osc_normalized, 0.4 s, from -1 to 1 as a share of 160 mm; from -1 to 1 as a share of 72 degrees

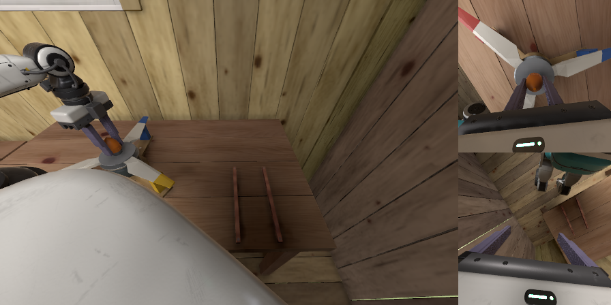R 404 -175 408, 0 0 -100, 0 100 0, 128. L 201 591 126, 0 0 -100, 89 46 0, 42. Base. Head 37 45. Camera 135 49 479, 56 43 -71, 60 -80 0

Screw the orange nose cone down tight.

[0.000, 0.000, 0.000, 0.000, 0.000, 0.000, -1.00, -0.002, -0.001, -0.001, 0.000, 0.000, -0.707, 0.41, 0.000, 0.000, 0.000, 0.000, 0.000]
